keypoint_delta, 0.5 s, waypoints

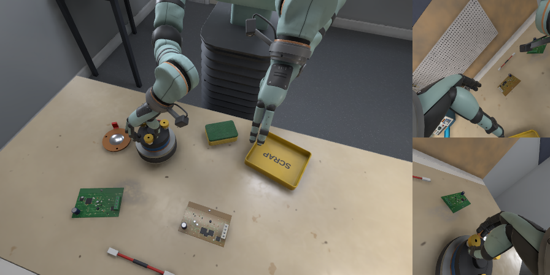R -149 489 340, 0 100 0, -99 0 -16, 31, tips 13 17 105, 18 61 106, 4 61 105. L 113 342 282, 0 100 0, 32 0 95, 81, tips 13 10 103, 18 -89 104, 3 -90 105. Base. Camera 1353, 1 82 57, 100 -2 0

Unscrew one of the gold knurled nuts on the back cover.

R474500504495500499504500500t500503499i500500500m499500500 L500500500500500501500500501 B500500500
